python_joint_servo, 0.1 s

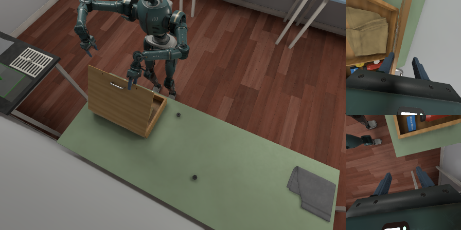R joints 114 56 -105 92 -76 94 -54, 484 -317 1146, 0 1 -100, 100 -1 0, 66. L joints 100 31 -86 81 65 -73 -37, 661 155 1201, 66 -1 -75, 75 0 66, 50. Torso joints 480. Base. Camera 1136 705 2235, -36 -19 -91, -43 90 -1
right.servo_j([1.989, 0.969, -1.840, 1.602, -1.330, 1.635, -0.950])
right.gripper.move(0.066)
left.servo_j([1.739, 0.548, -1.504, 1.419, 1.131, -1.273, -0.650])
left.gripper.move(0.050)
torso.move(0.480)
base.move(0.000, 0.000, 0.000)

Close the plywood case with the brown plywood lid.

right.servo_j([1.990, 0.969, -1.839, 1.602, -1.330, 1.636, -0.951])
left.servo_j([1.736, 0.614, -1.542, 1.574, 1.081, -1.264, -0.539])
left.gripper.move(0.047)
